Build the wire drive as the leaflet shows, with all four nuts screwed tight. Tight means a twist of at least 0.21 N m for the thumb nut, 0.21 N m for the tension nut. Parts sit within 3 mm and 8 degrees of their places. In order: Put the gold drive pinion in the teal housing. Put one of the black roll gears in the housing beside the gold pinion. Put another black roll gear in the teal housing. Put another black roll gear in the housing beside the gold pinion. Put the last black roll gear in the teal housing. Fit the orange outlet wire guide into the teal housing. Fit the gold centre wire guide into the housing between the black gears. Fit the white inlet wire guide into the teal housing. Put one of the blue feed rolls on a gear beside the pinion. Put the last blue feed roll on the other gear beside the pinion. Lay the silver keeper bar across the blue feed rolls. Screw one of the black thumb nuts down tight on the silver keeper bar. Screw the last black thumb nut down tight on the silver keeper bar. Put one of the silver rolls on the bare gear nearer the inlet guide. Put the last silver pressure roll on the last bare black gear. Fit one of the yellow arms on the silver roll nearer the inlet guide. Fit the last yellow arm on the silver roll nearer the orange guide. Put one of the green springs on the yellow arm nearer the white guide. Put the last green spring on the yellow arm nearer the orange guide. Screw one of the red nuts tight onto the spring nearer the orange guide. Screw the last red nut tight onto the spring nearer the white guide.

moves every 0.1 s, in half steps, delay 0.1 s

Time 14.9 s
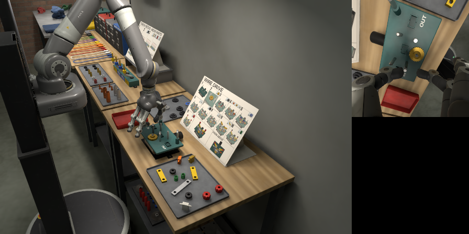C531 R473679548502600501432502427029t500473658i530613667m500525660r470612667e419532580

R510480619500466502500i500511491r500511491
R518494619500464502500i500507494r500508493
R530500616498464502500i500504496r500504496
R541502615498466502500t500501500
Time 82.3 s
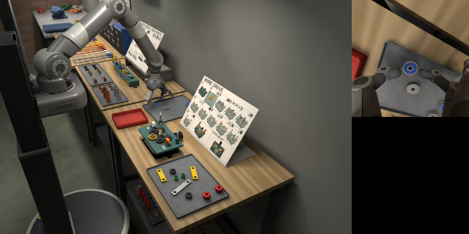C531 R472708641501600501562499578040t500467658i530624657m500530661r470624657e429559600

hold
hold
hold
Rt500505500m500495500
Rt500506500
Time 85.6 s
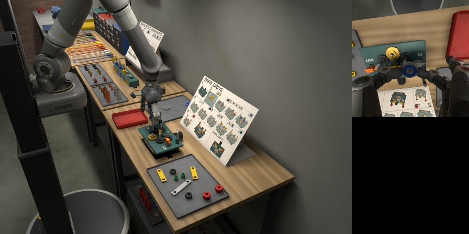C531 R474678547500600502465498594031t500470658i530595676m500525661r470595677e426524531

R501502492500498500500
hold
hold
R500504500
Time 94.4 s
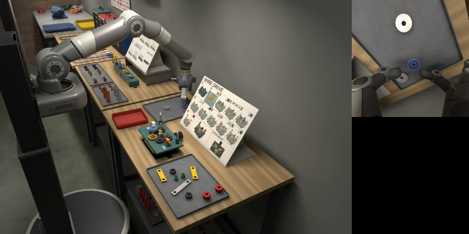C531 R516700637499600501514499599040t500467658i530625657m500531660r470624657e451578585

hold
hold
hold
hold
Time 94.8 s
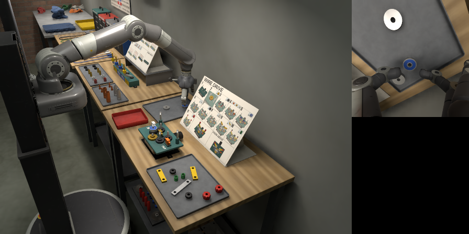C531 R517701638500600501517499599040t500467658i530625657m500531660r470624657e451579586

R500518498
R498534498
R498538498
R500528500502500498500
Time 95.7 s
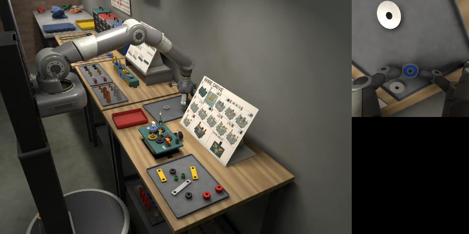C531 R517709638501600502517498599040t500467658i530625657m500531660r470624657e452583586

Rm500490500
Rm500495500
Rt500499500m500499500
Rt500502498i500497502m500494497r500498502
Rt500506496i500494505m500488494r500493506
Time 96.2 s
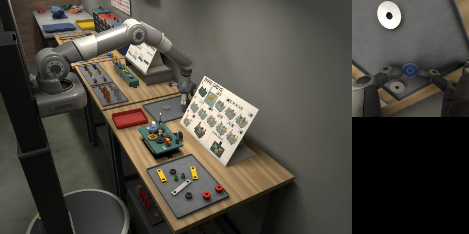C531 R517709638501600502517498599031t500471658i530625657m500525661r470624657e452583586

Rt500509495i500493506m500484492r500493506
Rt500509496i500492506r500492506
Rt500510496i500492506m500483493r500492506
R500496500i500492506r500492506
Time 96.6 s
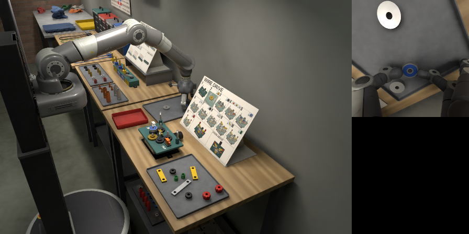C531 R517709638501600502517498599031t500471658i530617663m500525660r470617663e452583586

R500494500i500492505m500483492r500492505
R500492500i500492505r500492505
R496480496500502500500i500492505r500492505
R489458491500506500500i500492505r500492505
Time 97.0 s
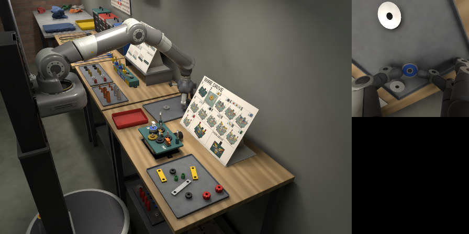C531 R517707638501600502517498598030t500471658i530606670m500525661r470606670e452581586

R471444476500518500500i500492504r500492504
R449444455500534500500
R434450438500546502500
R427450425500554502500i500497501r500497501
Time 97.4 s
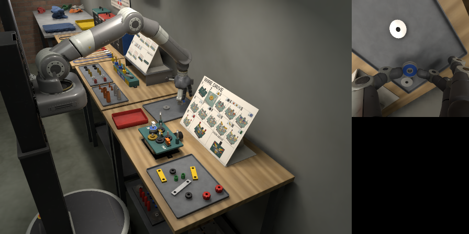C531 R508696631501600502536497593030t500471658i530597675m500525661r470598675e446561582

R423450415498560502500
R426448409498562502500
R432446405498564502500
R438448400500566502500
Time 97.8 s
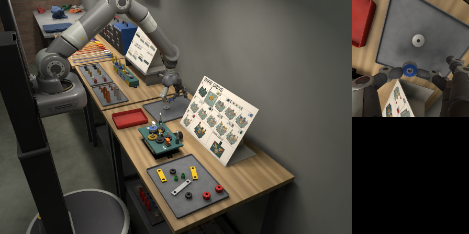C531 R492685612502600502573497568030t500471658i530595676m500524661r470595676e433540575

R445450394500568502500
R455458387498570504500
R464466383498572504500
R474472380498574502500
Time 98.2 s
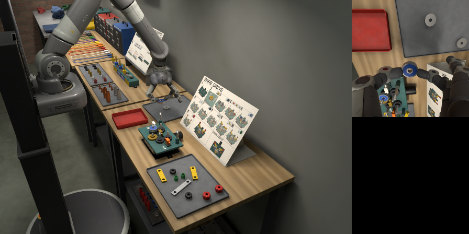C531 R481675588503600501598497521030t500471658i530595676m500524661r470595676e422526565

R482476377500572502500
R492482373500572502500
R502490372498572502500
R512494373498570502500
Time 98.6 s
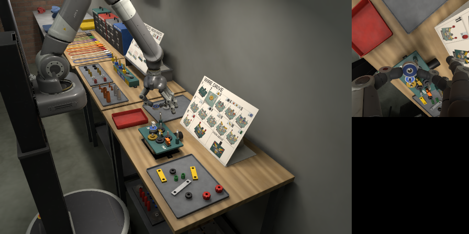C531 R478671560502600500594498466030t500471658i530595676m500524661r470595676e418522557

R520498375498566502500
R526508379500560502500
R525522397500552500500
R516538439498532500500
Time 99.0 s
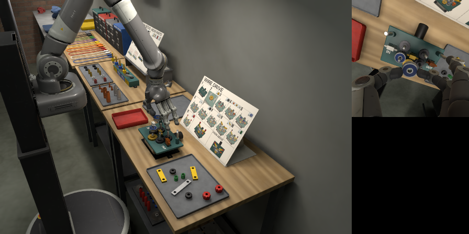C531 R482672534501600500567499425030t500471658i530595676m500524661r470595676e425525550

R507544478
R500528498
R500508500498500498500
hold
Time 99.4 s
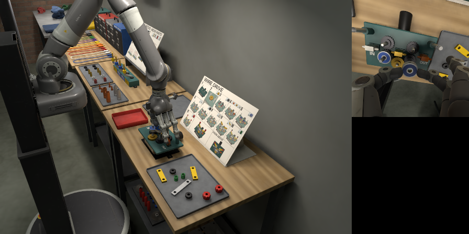C531 R484679528500600499559499420030t500471659i530595676m500524661r470595676e431528550

hold
R500504500
R500508500
R500512500
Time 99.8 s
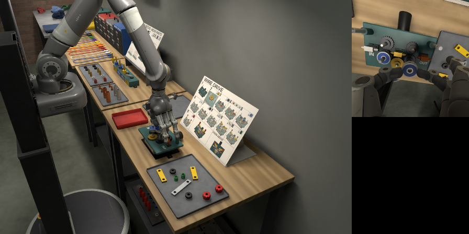C531 R484679528501600498559498419030t500471659i530595676m500524661r470595676e431529550

R500514500
R500524500
R500536500
R500540500
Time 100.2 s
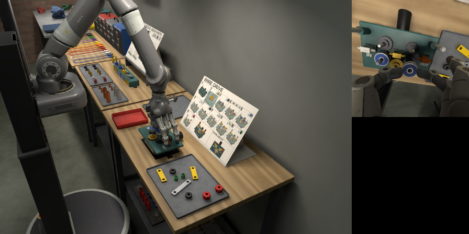C531 R484684528501600498559498419030t500471659i530595676m500524661r470595676e435532550

R500534500
R500518500
R500504500
hold
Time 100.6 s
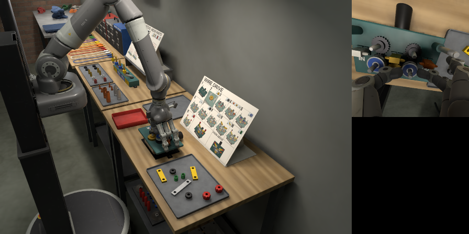C531 R484690528501600498559498419030t500471658i530595676m500524661r470595676e439535549

hold
Rt500508496m500488494
R500498500t500503499m500496498
Rt500499500m500501500
R500494500t500498500m500502500
R500478498t500496500m500504500
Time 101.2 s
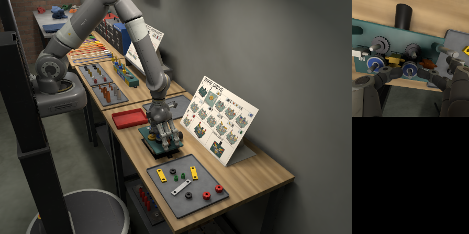C531 R484690528501600498559498419031t500470658i530595676m500525661r470595676e438535549

R505460492500506500500t500497500i500508496m500505500r500508496
R520450469500524500500i500516491r500517491
R540452442500544500500i500517490r500517490
R555470419502560502500t500501500i500516490r500516489
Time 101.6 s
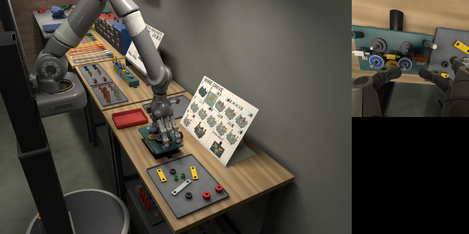C531 R488680522501600498544498410039t500468658i530608669m500530661r470609669e435531549

R564492406502570502500i500512491m500500499r500514490
R567508400500574500500i500510492
R567518402500572500500i500508494r500506495
R564530406500570498500i500505497r500502498
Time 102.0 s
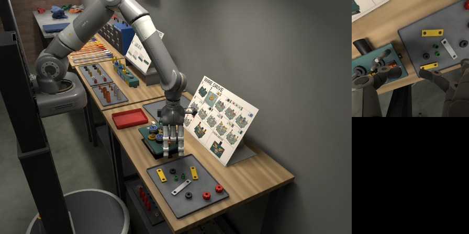C531 R502680500499600499490499401038t500469658i530622659m500530660r470623658e447543545

R560542410500568498500i500502498r500502498
R558548414500566498500r500504496
R553548419498560498500
R540544440498544496500r500504496
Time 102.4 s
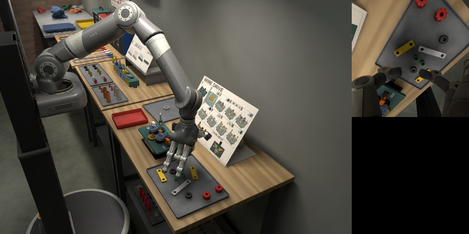C531 R515690481498600500443499418038t500469658i530624657m500530660r470622660e460563538

R524536464498526496500r500503497
R511520485498512498500
R502506496
Rr500503497
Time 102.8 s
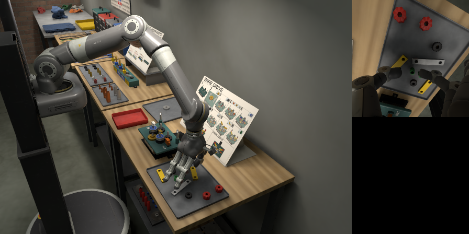C531 R519695476499600500433499426038t500469658i530624657m500530660r470621660e463569535

hold
Ri500500501m500500501r500504496
Rt500507506i500490509m500497506r500492506
Rt500531512i500450529m500490519r500457524
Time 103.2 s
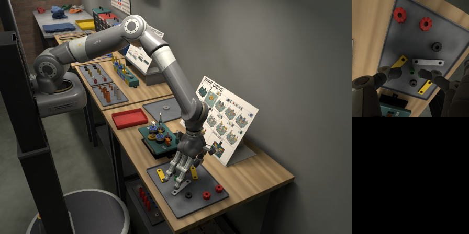C531 R519695476499600500433499426037t500470660i530623658m500530662r470618663e463569535

Rt500553510i500415533m500485525r500424529
Rt500567496i500406522m500484520r500421520
Rt500558485i500435507r500440506
Rm500490502r500463499
